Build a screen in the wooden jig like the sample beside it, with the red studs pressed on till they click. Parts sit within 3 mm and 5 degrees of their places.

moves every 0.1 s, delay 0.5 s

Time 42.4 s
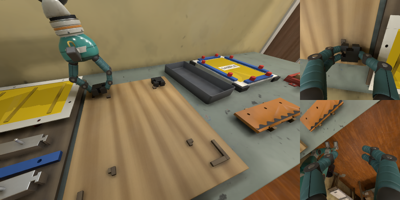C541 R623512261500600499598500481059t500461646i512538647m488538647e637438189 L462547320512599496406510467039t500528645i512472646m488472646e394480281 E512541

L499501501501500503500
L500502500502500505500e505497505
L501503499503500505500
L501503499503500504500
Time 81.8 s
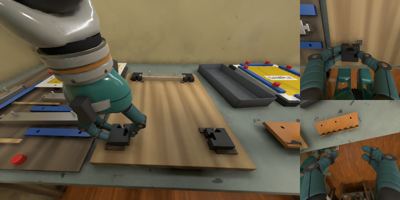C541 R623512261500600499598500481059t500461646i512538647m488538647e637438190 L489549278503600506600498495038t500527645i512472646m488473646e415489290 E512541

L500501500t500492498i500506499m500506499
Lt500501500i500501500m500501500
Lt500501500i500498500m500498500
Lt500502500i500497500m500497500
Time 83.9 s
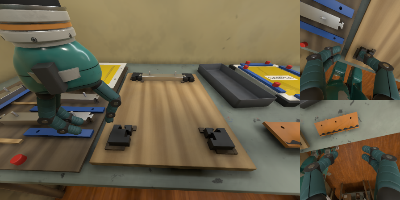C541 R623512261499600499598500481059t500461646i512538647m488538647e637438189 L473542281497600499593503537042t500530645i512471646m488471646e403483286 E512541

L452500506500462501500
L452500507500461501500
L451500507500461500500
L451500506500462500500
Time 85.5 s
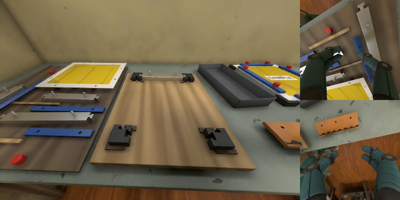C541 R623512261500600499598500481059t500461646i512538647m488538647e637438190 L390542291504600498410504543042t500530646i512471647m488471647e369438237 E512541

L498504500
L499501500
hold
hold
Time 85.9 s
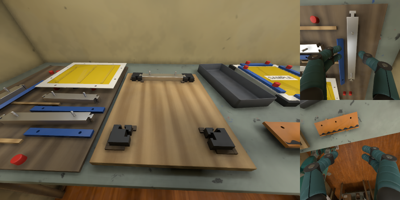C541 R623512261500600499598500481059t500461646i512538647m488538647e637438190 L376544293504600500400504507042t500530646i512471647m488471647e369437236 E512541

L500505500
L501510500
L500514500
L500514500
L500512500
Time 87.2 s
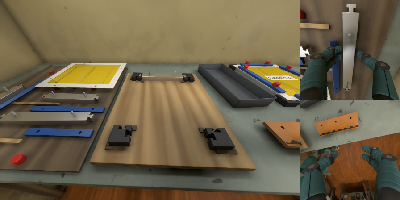C541 R623512261500600499598500481059t500461646i512538647m488538647e637438190 L375553293504600500400504504029t500523646i512477647m488477647e368444239 E512541

hold
hold
hold
L500491500
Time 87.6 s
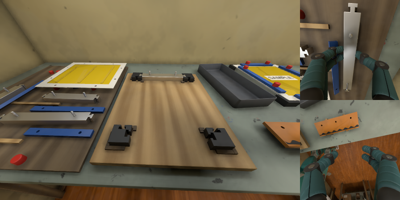C541 R623512261500600499598500481059t500461646i512538647m488538647e638438189 L375554293504600500400504504024t500520644i512479646m488479646e368444239 E512541

L503483501
L512474502
L524471502
L540476504
L553486505
L560494506
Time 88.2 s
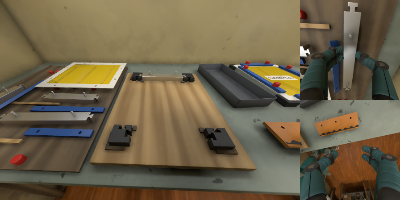C541 R623512261500600499598500481059t500461646i512538647m488538647e638438189 L375551293504600500400504504024t500520644i512479646m488479646e368443238 E512541

L562498507501500499500
L562500506
L562500506
L562499507e508538535
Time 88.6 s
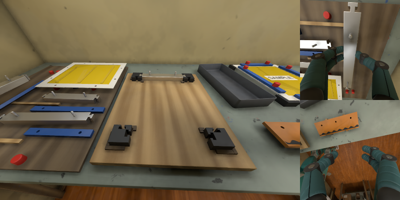C541 R623512261500600499598500481059t500461646i512538647m488538647e637438190 L388541294503600500400503504024t500520644i512479646m488479646e369438237 E512541

L563499507
L563500506501499499500
L562500506
L562500506
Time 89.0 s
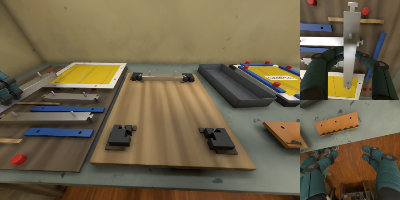C541 R623512261500600499598500481059t500461646i512538647m488538647e637438190 L414540297504600501400504504024t500520644i512479646m488479646e368448244 E512541

L562500506
L562500506501500500500
L561499506m500523491
L558499506
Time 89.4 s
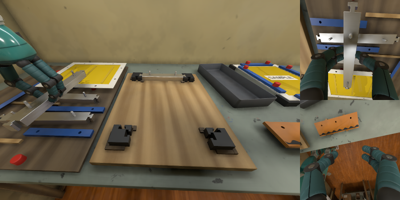C541 R623512261500600499598500481059t500461646i512538647m488538647e637438189 L441540300504600501400504503024t500520644i512479646m488479646e374465260 E512541

L552499505e547509526
L540500503
L527500502
L514502501
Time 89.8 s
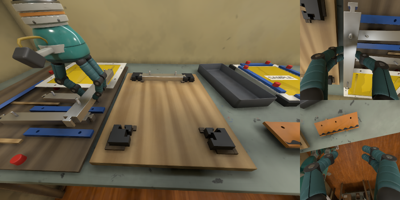C541 R623512261500600499598500481059t500461646i512538647m488538647e637438189 L468540303504600502400504503024t500520644i512479646m488479646e391480278 E512541

L506504501
L502506500
L500506500
L500504500
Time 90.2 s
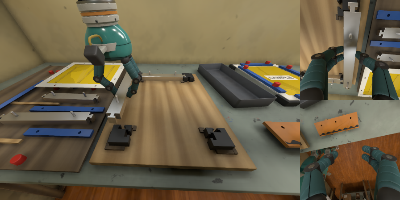C541 R623512261500600499598500481059t500461646i512538647m488538647e637438189 L488540305504600502400504503024t500520644i512479646m488479646e411485290 E512541

L500502500
L500501500
hold
hold
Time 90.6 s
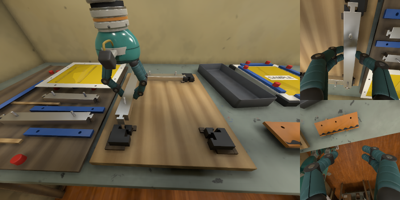C541 R623512261500600499598500481059t500461646i512538647m488538647e637438189 L491542305505600502400505503024t500520644i512479646m488479646e415486291 E512541

hold
L500500500502500500500
L500501499504500499500
L500502499504500499500
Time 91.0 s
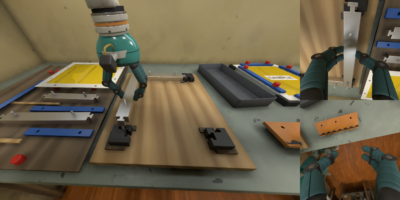C541 R623512261500600499598500481059t500461646i512538647m488538647e637438189 L491544305505600502400505503024t500520644i512479646m488479646e415487291 E512541

L500503500
L499503500
L499502500
L499501500501501500500
L499501500
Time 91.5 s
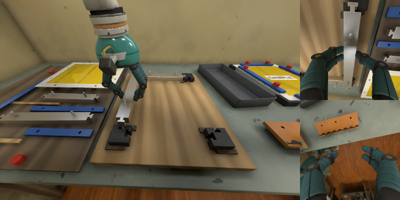C541 R623512261500600499598500481059t500461646i512538647m488538647e637438189 L490544305506600505400505503024t500520644i512479646m488479646e414487290 E512541

L499501500500501500500
L499501500
L499501500
L500501500499500500500
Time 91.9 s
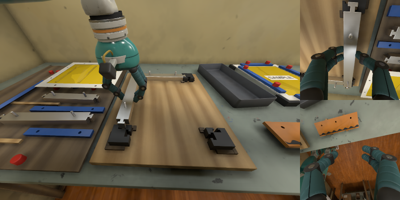C541 R623512261500600499598500481059t500461646i512538647m488538647e637438189 L490545305506600506400505503024t500520644i512479646m488479646e413488290 E512541

L500501500
L500501500500499500500
hold
L499500500500499500500
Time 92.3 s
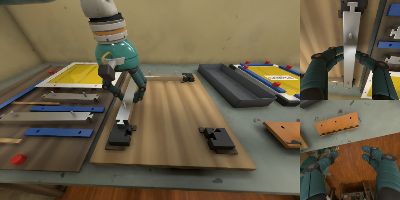C541 R623512261500600499598500481059t500461646i512538647m488538647e637438189 L490546305506600506400506505024t500520644i512479646m488479646e413488290 E512541

L499500500
L499501500
L500502500
L500503499499500500500
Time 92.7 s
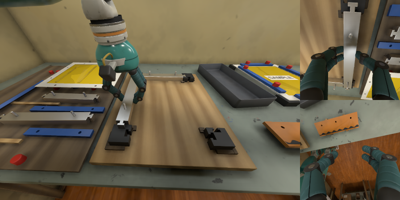C541 R623512261500600499598500481059t500461646i512538647m488538647e637438189 L490546305506600505400505503024t500520644i512479646m488479646e413488290 E512541

L500503499
L500504500t500474488i500522492m500523490
L501505500
L501505501
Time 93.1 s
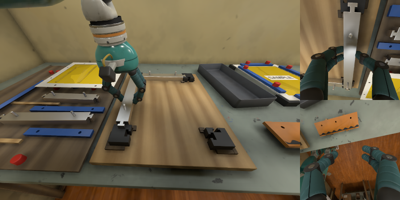C541 R623512261500600499598500481059t500461646i512538647m488538647e637438189 L490547305506600505400506503024t500520644i512479646m488479646e413489290 E512541

L500500500
L500499500
hold
hold
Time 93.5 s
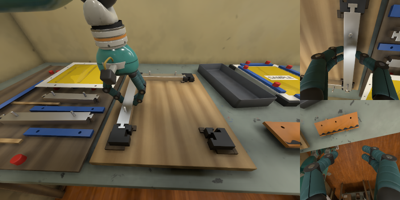C541 R623512261500600499598500481059t500461646i512538647m488538647e637438190 L490548305506600505400506503024t500520644i512479646m488479646e413489289 E512541

hold
hold
hold
L501500501499500501500
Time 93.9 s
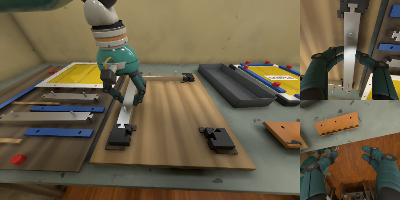C541 R623512261500600499598500481059t500461646i512538647m488538647e637438190 L490548305506600504400505503024t500520644i512479646m488479645e413489289 E512541

L502499501499501501500
L503498501
L502497500499501501500
hold
L500499499499501500500
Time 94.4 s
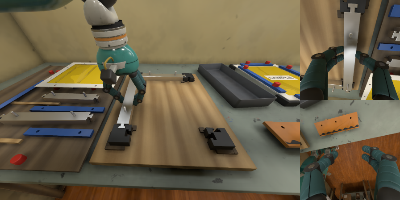C541 R623512261500600499598500481059t500461646i512538647m488538647e637438190 L490548305506600504400505503024t500520644i512479646m488479645e413489289 E512541

L500501499499500499500
L499501499499499500500
hold
L499500500500499500500
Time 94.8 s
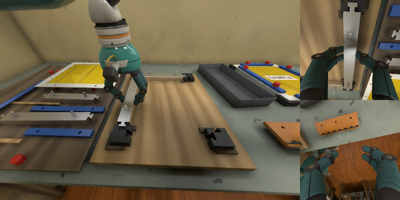C541 R623512261500600499598500481059t500461646i512538647m488538647e637438189 L490547305504600503400504504024t500520644i512480646m488480646e415489290 E512541

hold
L500500501
L501500501500501500500
L501500501500502500500
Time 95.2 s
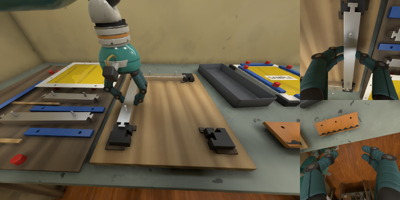C541 R623512261500600499598500481059t500461646i512538647m488538647e637438189 L490548305504600501400504503024t500520644i512480646m488479646e415489290 E512541

hold
L500500501
L499500501501499500500
L499500500500498500500
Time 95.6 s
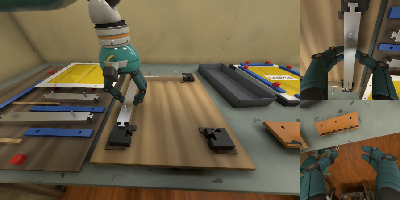C541 R623512261500600499598500481059t500461646i512538647m488538647e637438189 L490548305504600501400504502024t500520644i512480646m488479646e414489290 E512541

L499500500
L500501500499500500500
L501503500498501500500
L501505500497501500500
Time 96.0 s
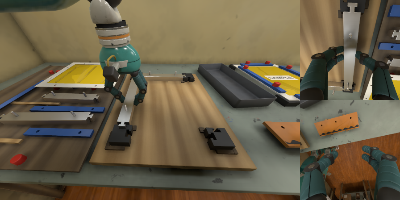C541 R623512261500600499598500481059t500461646i512538647m488538647e637438189 L490548305504600501400504504024t500520644i512479646m488479646e415489290 E512541

L500505500
L500504500499500500500
L500502500
hold
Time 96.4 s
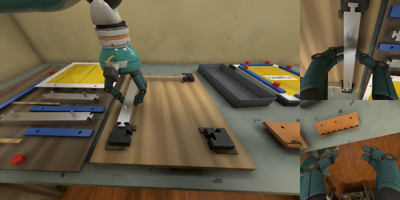C541 R623512261500600499598500481059t500461646i512538647m488538647e637438189 L490549305504600500400504502024t500520644i512480646m488479646e415489290 E512541

hold
Lt500486495i500512496m500512496
Lt500501500i500501500m500501500
Lt500501500i500499500m500499500
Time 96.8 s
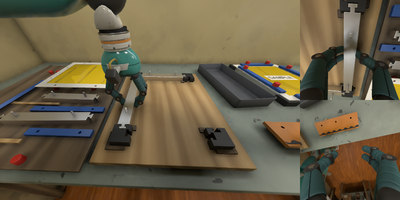C541 R623512261500600499598500481059t500461646i512538647m488538647e637438190 L490550305504600497400504503024t500520644i512480646m488480645e415490290 E512541

Lt500502500i500497500m500497500
Lt500503500i500496500m500496500
Lt500506500i500494500m500494500
hold
Lt500504501m500497501
L501498501i500498500
L500492501
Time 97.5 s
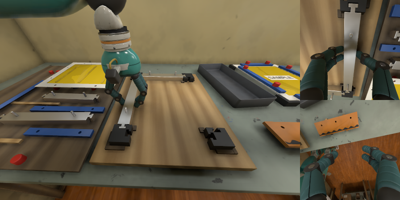C541 R623512261500600499598500481059t500461646i512538647m488538647e637438190 L490551305504600497400505503029t500523644i512478646m488477646e415490290 E512541

L498486501500498500500t500501500
L492485502500492500500
L483489503500485501500m500499500
L473494505500476501500
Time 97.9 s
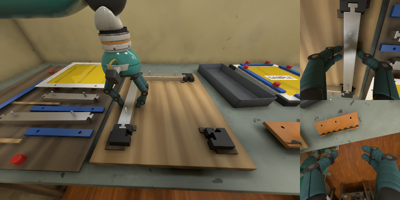C541 R623512261500600499598500481059t500461646i512538647m488538647e637438190 L490551305504600497400504503039t500528645i512472646m488472646e415491290 E512541

L467498507500469500500
L464500508501465500500
L463500508501465501500
L463500508500465501500
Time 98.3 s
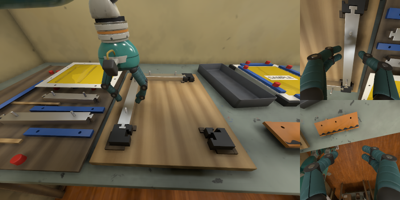C541 R623512261500600499598500481059t500461646i512538647m488538647e637438189 L489546306505600498400505498042t500530645i512471646m488472647e414488290 E512541

L463500508500465500500
L462500508501465500500
L463500508501465501500
L465500508500466501500
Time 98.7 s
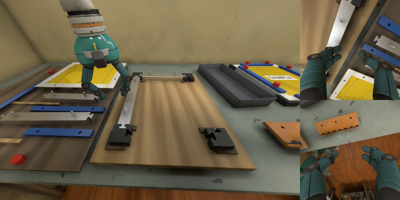C541 R623512261500600499598500481059t500461646i512538647m488538647e637438189 L476544309504600500410504457042t500530645i512471646m488471647e403487285 E512541

L468501507500470501500
L473502506500475501500
L481503504500482501500
L489504502500490500500
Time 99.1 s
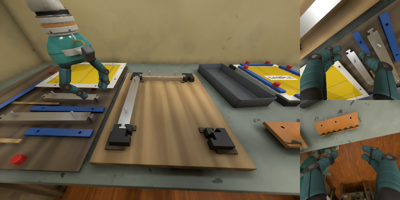C541 R623512261500600499598500481059t500461646i512538647m488538647e637438189 L460544312503600503444504418042t500530645i512471646m488471647e391484277 E512541

L495504501500495500500
hold
L500501500
hold
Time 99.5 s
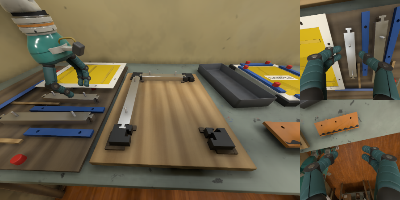C541 R623512261500600499598500481059t500461646i512538647m488538647e637438189 L446545315501600504485504401042t500530645i512471646m488471647e384482271 E512541

hold
L500505500
L500510500
L500513500e501503500
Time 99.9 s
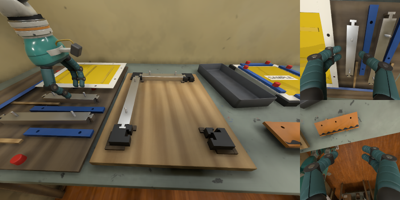C541 R623512261500600499598500481059t500461646i512538647m488538647e637438189 L443546315500600503495503400042t500530645i512471646m488471647e383482270 E512541

L500513500
L500512500501500500500
L500510500t500496500i500504500m500504500
L500506500t500488500i500512500m500512500
L500504500m500512500
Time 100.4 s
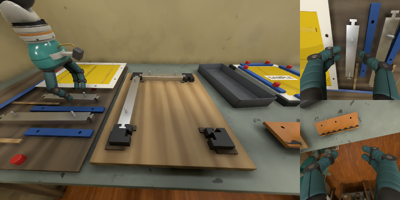C541 R623512261500600499598500481059t500461646i512538647m488538647e637438190 L443549316500600503495503400042t500530645i512471646m488471647e383483270 E512541

Lt500497499i500502499m500503499
Lt500491496i500506497m500506497
Lt500480490i500515493m500514493
Lt500474487i500520492m500519492
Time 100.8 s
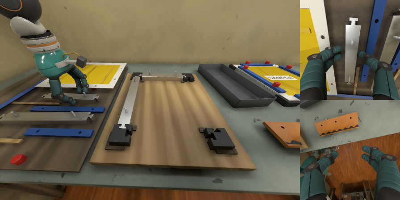C541 R623512261500600499598500481059t500461646i512538647m488538647e637438190 L443554316500600504495504400039t500528645i512473646m488473647e384484269 E512541

hold
Lt500474488i500522492m500521492
hold
hold
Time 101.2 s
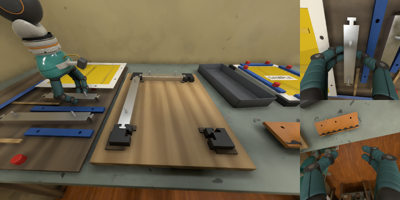C541 R623512261500600499598500481059t500461646i512538647m488538647e637438190 L443554316500600504495504400026t500522645i512479646m488479646e384485269 E512541

L501491500
L502482499
L511472495
L522467490
L536470484
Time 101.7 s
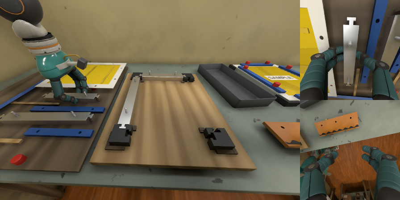C541 R623512261500600499598500481059t500461646i512538647m488538647e637438189 L443554316500600504495504400024t500520644i512479645m488480645e384485269 E512541

L548478478
L555488474500500501500
L556496473
L556500473
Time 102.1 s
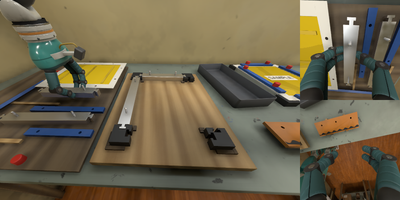C541 R623512261500600499598500481059t500461646i512538647m488538647e638438189 L446546314500600504495504400024t500520644i512479645m488479645e384482270 E512541

L556500474e549507526
L556499474e553499526
L556499474500500501500e556494524
L556500473e559494519
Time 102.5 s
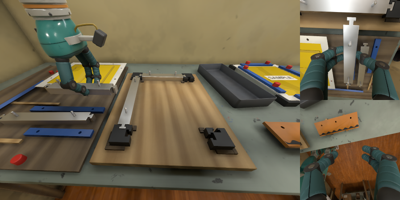C541 R623512261500600499598500481059t500461646i512538647m488538647e637438190 L467538305499600505495505400024t500520644i512479645m488479645e394485279 E512541

L555499474e560496513
L552500475e557491509
L547501478e552491505
L536501484500500500500
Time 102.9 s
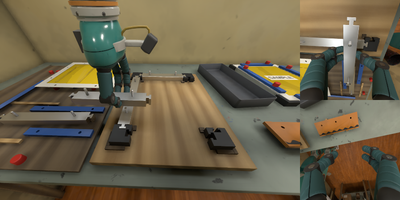C541 R623512261500600499598500481059t500461646i512538647m488538647e637438190 L491538293499600505495504400024t500520644i512479645m488480645e414489290 E512541

L524504488
L513508493
L506512497
L501512500
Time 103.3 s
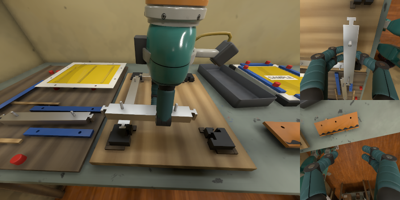C541 R623512261500600499598500481059t500461646i512538647m488538647e637438190 L514538283498600504495504400024t500520644i512479645m488480645e440486297 E512541

L500509500
L500505500
L500502500
hold
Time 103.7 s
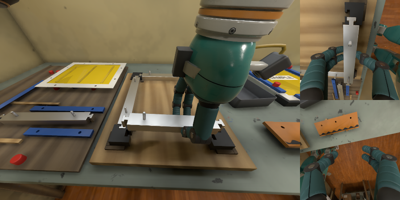C541 R623512261500600499598500481059t500461646i512538647m488538647e637438190 L523541278498600504495504400024t500520644i512479645m488480645e453486296 E512541

hold
L500500500
hold
hold
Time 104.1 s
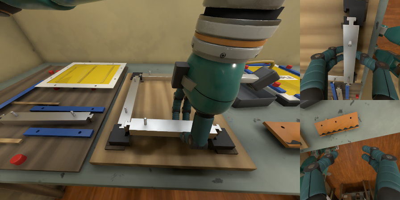C541 R623512261500600499598500481059t500461646i512538647m488538647e637438189 L523544278498600504495504400024t500520644i512479645m488480645e453488296 E512541

L499501499501500501500
L499503498501500502500
L500504499501500502500
L500503500
L500502500
hold
L500501499500501500500
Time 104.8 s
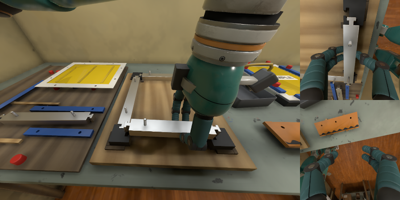C541 R623512261500600499598500481059t500461646i512538647m488538647e637438189 L523545278497600505495505400024t500520644i512479645m488480645e453489295 E512541

L500501499
L500502499500501500500
hold
L500503499
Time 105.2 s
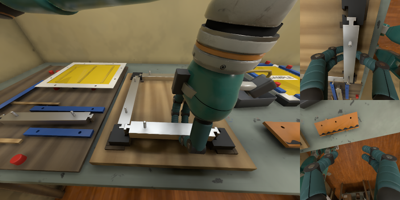C541 R623512261500600499598500481059t500461646i512538647m488538647e637438189 L523546278496600506495505400024t500520644i512479645m488479646e454489295 E512541

L500504499499500499500
L500500500500500500500
L500500501
hold
hold
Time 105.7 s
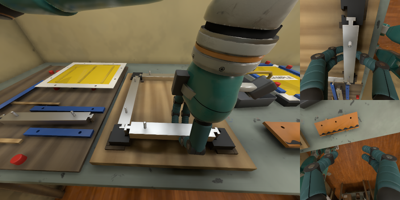C541 R623512261500600499598500481059t500461646i512538647m488538647e638438190 L523546278496600506494506400024t500520644i512479645m488480646e454489295 E512541

hold
hold
L500500501499500500500
hold
